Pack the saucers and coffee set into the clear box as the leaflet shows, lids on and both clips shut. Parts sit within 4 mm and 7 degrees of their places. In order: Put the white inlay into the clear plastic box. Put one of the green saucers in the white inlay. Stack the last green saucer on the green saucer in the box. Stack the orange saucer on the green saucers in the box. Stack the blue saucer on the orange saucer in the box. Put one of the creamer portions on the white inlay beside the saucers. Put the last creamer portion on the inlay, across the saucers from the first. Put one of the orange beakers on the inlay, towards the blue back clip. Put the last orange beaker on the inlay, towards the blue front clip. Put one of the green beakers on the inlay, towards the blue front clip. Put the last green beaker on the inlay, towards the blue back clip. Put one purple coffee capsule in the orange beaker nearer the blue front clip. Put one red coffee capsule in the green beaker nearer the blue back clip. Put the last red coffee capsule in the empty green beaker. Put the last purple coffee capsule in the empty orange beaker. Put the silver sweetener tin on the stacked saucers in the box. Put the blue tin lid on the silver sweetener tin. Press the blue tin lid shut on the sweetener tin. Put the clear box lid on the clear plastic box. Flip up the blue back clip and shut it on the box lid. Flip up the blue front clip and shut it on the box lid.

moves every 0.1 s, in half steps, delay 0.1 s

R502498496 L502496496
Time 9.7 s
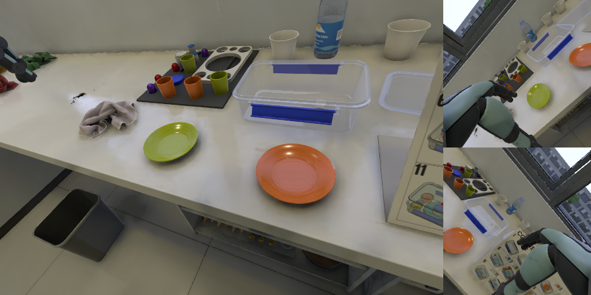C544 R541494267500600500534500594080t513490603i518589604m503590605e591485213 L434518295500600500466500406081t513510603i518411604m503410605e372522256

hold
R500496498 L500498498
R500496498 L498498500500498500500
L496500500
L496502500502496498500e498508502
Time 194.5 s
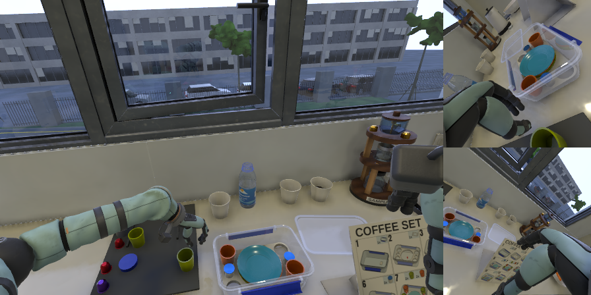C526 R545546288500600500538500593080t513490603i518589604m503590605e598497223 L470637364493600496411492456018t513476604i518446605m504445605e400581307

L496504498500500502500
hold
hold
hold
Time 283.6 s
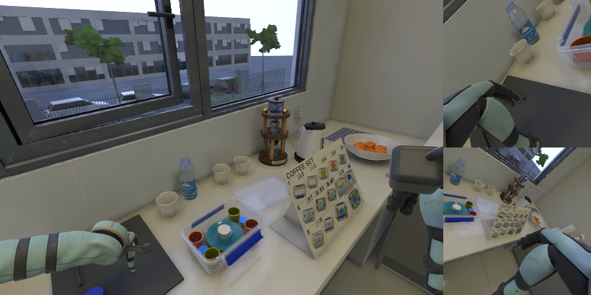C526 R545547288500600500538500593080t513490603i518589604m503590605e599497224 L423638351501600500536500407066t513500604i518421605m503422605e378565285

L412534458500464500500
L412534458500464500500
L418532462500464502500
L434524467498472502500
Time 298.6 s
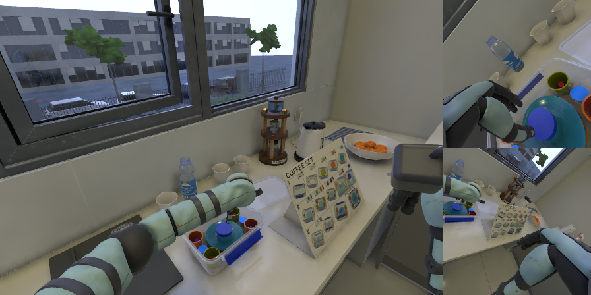C526 R545546287500600500538500593080t513490603i518589604m503590605e598497223 L494630385500600502565502424035t513485605i518437606m503438605e449586320

hold
hold
hold
hold
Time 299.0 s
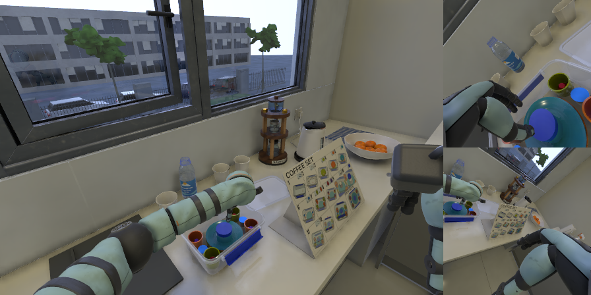C526 R545546287500600500538500593080t513490603i518589604m503590605e598497223 L494630385500600502565502424034t513484605i518437606m503438605e449586320

hold
hold
L500498498
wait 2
R522502507500496500500 L500494496
R549506520500492500500 L500490496
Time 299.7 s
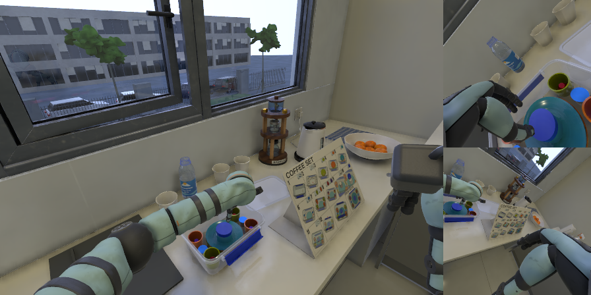C526 R546546288500600500537500593080t513490603i518589604m503590605e600498223 L494630385500600502565502424034t513484605i518437606m503438605e449586320

R573512531500490500500
R588514536500490500500 L500494498
R592514538500488500500
R592514538502486500500
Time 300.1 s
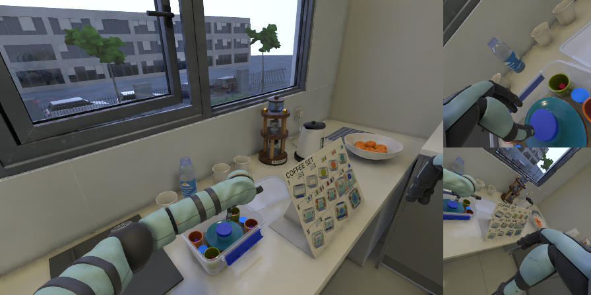C526 R562549296500600499530501595080t513490603i518589604m503590605e610509221 L494629385500600502565502424034t513484605i518437606m503438605e449586320

R592514538502488500500
R586514538502488498500
R569512531502490498500
R551508522500494498500
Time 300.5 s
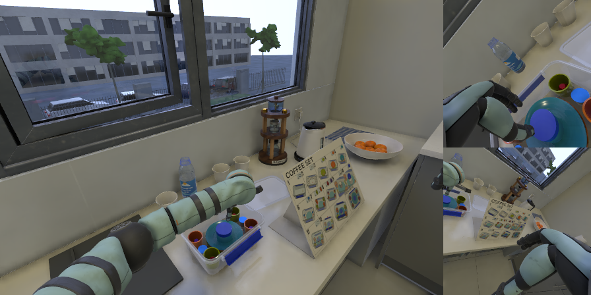C526 R581553306500600500521500598080t513490603i518589604m503590605e617518220 L494629385500600502565502424034t513484605i518437606m503438605e449586320

R527502511
R504496502502498500500
hold
hold
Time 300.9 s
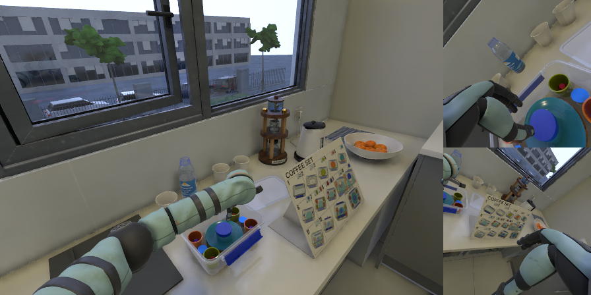C526 R587554308500600500518500598080t513490603i518589604m503590605e617519219 L494629385500600502565502424034t513484605i518437606m503438605e449586320

R498498498
hold
R496498500
hold
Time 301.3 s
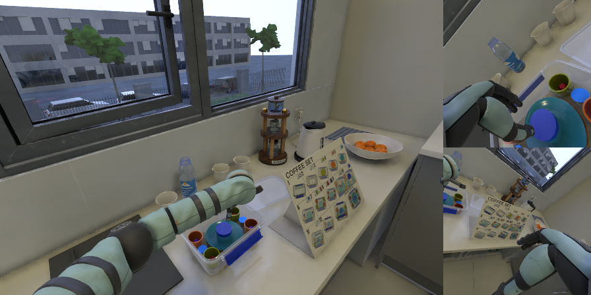C526 R586554308500600500518500598080t513490603i518589604m503590605e617519220 L494629385500600502565502424034t513484605i518437606m503438605e449586320

R496498498
hold
hold
hold
B500499501
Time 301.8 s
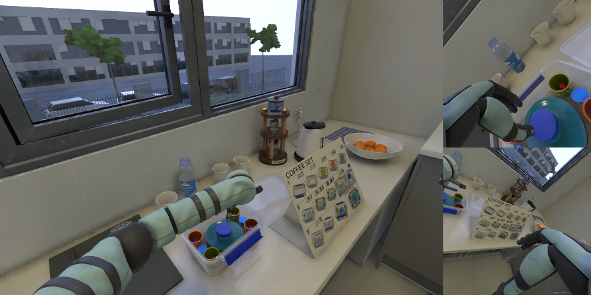C526 R586554308500600500518500598080t513490603i518589604m503590605e617519220 L494629385500600502565502424034t513484605i518437606m503438605e449586320

B501496504
B503491508
B504486513
B505482518
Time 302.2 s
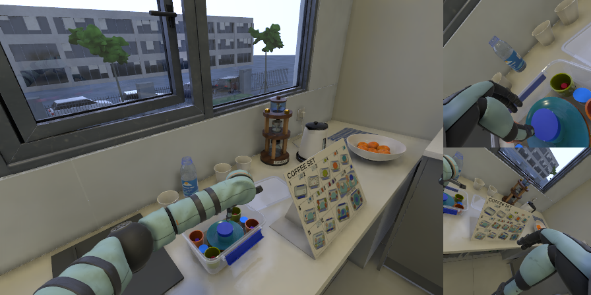C526 R586554308500600500518500598080t513490603i518589604m503590605e618519220 L494629385500600502565501424034t513484605i518437606m503438605e450586320

B506477522
B508473526
B509469530
B510464534
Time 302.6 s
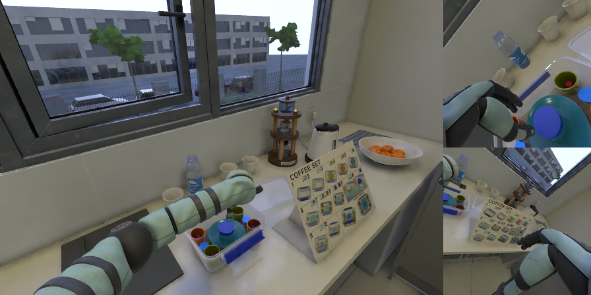C526 R586554308500600500518500598080t513490603i518589604m503590605e618519220 L494629385500600502565501424034t513484605i518437606m503438605e449586320

B512460538
B513457541
B514454544
B516450548
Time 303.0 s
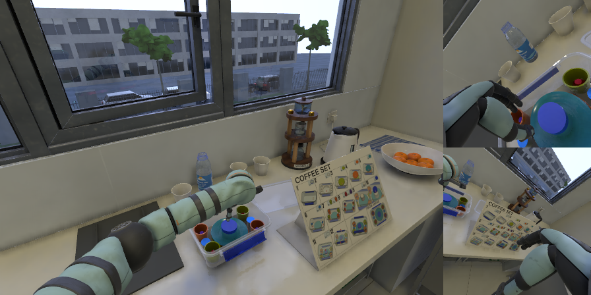C526 R586554308500600500518500598080t513490603i518589604m503590605e618519220 L494629385500600502565502424034t513484605i518437606m503438605e449586320

B517447551
B518444554
B518442557
B519439559
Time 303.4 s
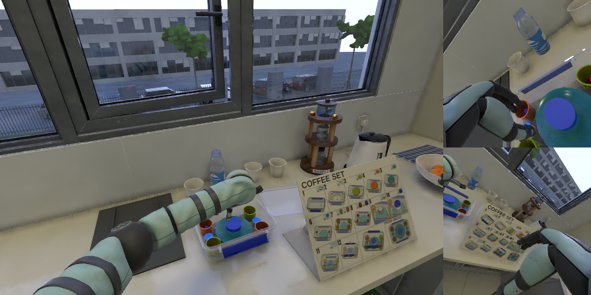C526 R586554309500600500518500598080t513490603i518589604m503590605e617519220 L494629385500600502565502424034t513484605i518437606m503438605e449586320

B520437561
L500498498 B521435563
B522433564
B522432565
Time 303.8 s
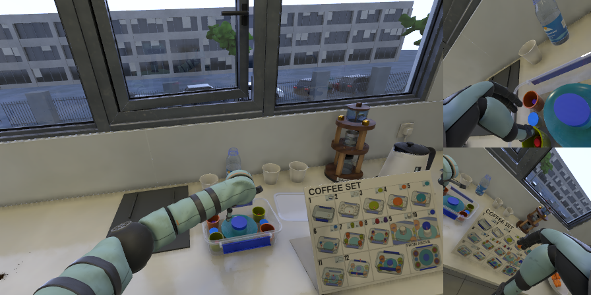C526 R586554309500600500518500598080t513490603i518589604m503590605e618520221 L494629385500600502565502424034t513484605i518437606m503438605e449586320

B523431567
B523431567
B523430567
B523430568
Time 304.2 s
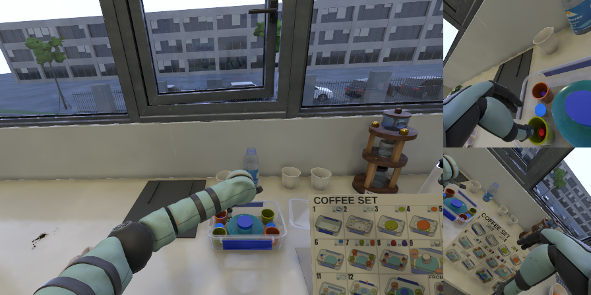C526 R586554309500600500518500598080t513490603i518589604m503590605e617520220 L494629385500600502565502424034t513484605i518437606m503438605e449586320

B523431568
B523432567
B522432566
B522432565
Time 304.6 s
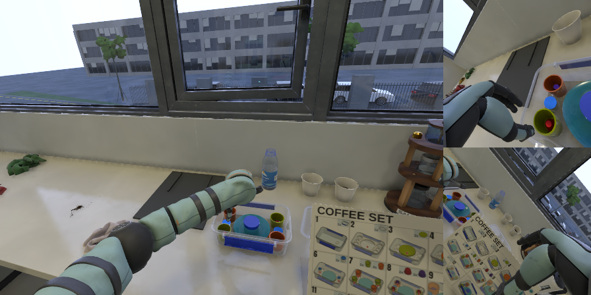C526 R586554309500600500518500598080t513490603i518589604m503590605e617519220 L494629385500600502565502424034t513484605i518437606m503438605e449586320

B522434563
B521436561
B520438560
B519441558
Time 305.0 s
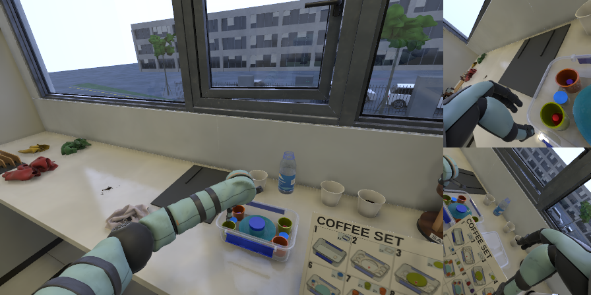C526 R586554309500600500518500598080t513490603i518589604m503590605e617519220 L494629385500600502565502424034t513484605i518437606m503438605e449586320

B518443555
B517445553
B516449550
B515452546
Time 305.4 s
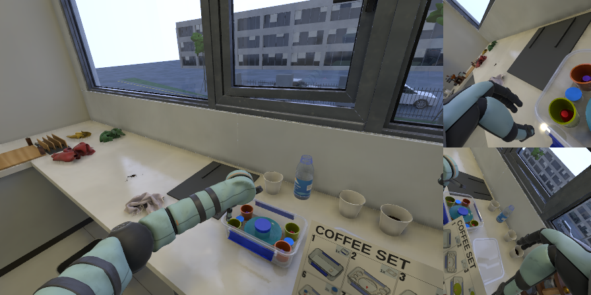C526 R586554308500600500518500598080t513490603i518589604m503590605e617519220 L493629385500600502565502424034t513484605i518437606m503438605e448586320

B514455543
B512459540
B511463536
B510467531
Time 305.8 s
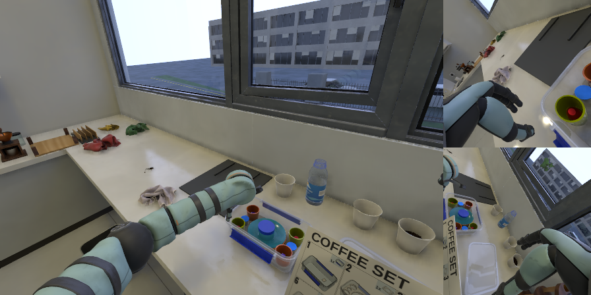C526 R586554308500600500518500598080t513490603i518589604m503590605e617519220 L493629385500600502565502424034t513484605i518437606m503438605e448586320

B509471527
B507475524
B505480520
B504485515
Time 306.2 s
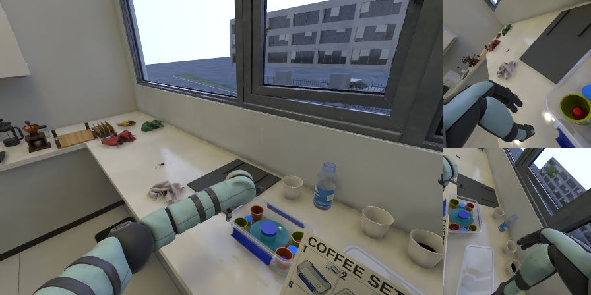C526 R586555308500600500518500598080t513490603i518589604m503590605e616519220 L493629385500600502565502424034t513484605i518437606m503438605e448586320

B503489510
B502493506
hold
hold
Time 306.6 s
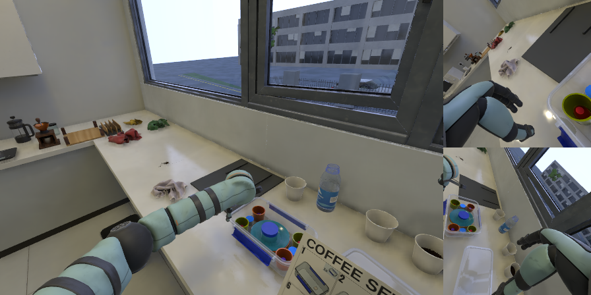C526 R586554308500600500518500598080t513490603i518589604m503590605e617519220 L493629385500600502565502424034t513484605i518437606m503438605e448586320

hold
hold
hold
hold
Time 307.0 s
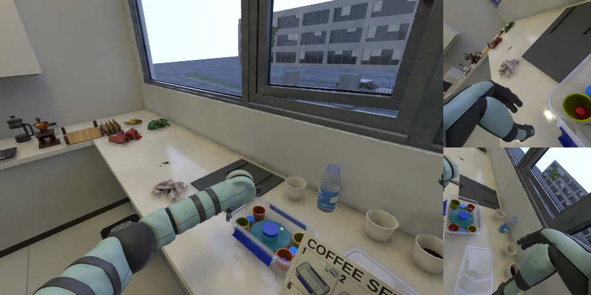C526 R586554308500600500518500598080t513490603i518589604m503590605e618519220 L494629385500600502565502424034t513484605i518437606m503438605e449586320

hold
Ri499500500m500492500
Ri497500500m500471494
Ri496500500m501454476
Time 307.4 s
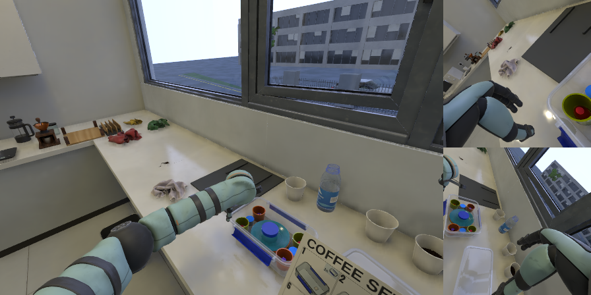C526 R586554308500600500518500598080t513490603i517589604m503578605e617519220 L494629385500600502565502424034t513484605i518437606m503438605e449586320

Ri496500500m502458464
Rm503477467
hold
Rm500498493
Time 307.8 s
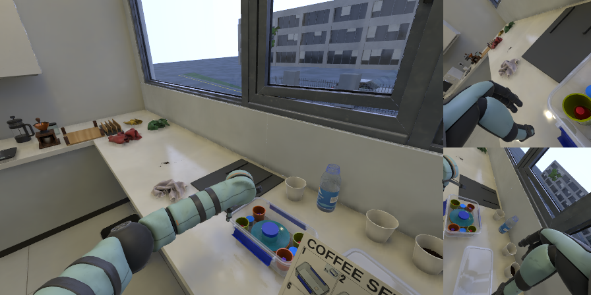C526 R586554308500600500518500598060t513489603i513588604m505537567e617519220 L494629385500600502565502424034t513484605i518437606m503438605e449586320

Rm500499495
hold
Rm500500498e511524514
Re517542521
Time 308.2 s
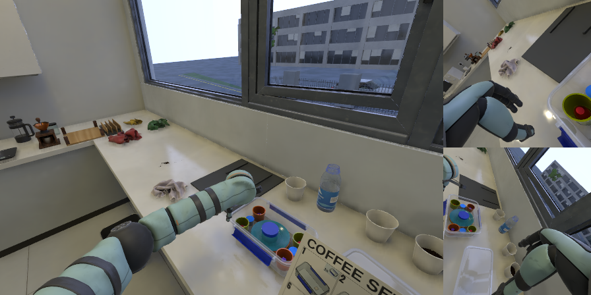C526 R586554308500600500518500598060t513489603i513588604m505536562e618521221 L494629385500600502565502424034t513484605i518437606m503438605e449586320

Re517548523
Re515548523
Re513550527
Re509550532
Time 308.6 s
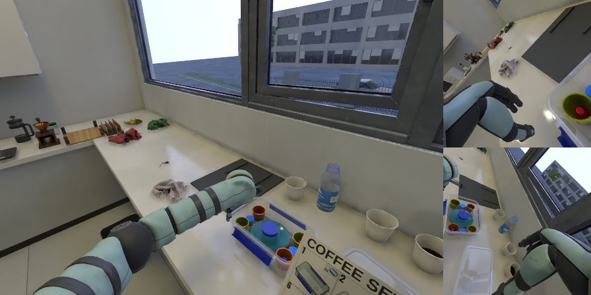C526 R586554308500600500518500598060t513489603i513588604m505537563e621532225 L494629385500600502565502424034t513484605i518437606m503438605e449586320

Re508556536
Re506558536 Le504500500
Re501536524
hold
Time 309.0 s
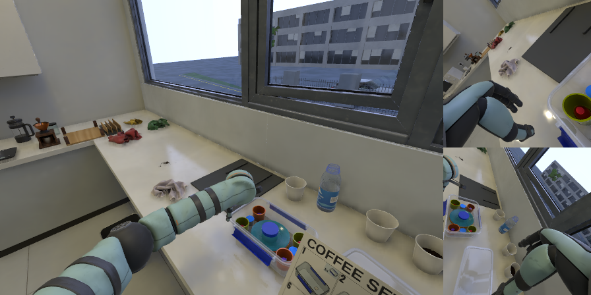C526 R586554308500600500518500598060t513489603i513588604m505537563e622542231 L494629385500600502565502424034t513484605i518437606m503438605e449586320

hold
R502498496i500499500
R524500495502496500500t500506501i500494501
R550510492502490500500t500509499i500489494
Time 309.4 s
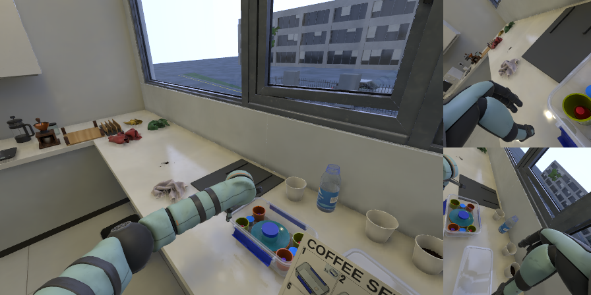C526 R589555308500600501517499599057t513491604i513584606m505537563e624543230 L494629385500600502565502424034t513484605i518437606m503438605e449586320

R564536489504484500500t500512495i500490491
R566564489504480500500t500513488i500493488e520566453
R552584490504478500500t500511488i500493490e514572459
R534594493504480500500t500511491i500490494
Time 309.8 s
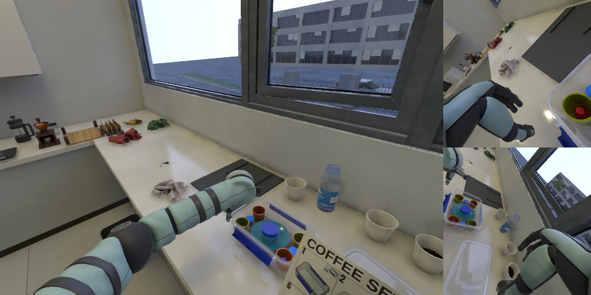C526 R602568307499600503503497600034t513507595i513571595m505537563e627555220 L494629385500600502565502424034t513484605i518437606m503438605e449586320

R520598493504480500500t501511496i501490497
R514602495504482500500t501510499i501492499
R514602495504482500500t500504499i501493498m500500499
R514602495504482500500t499498500i500498500m500500499
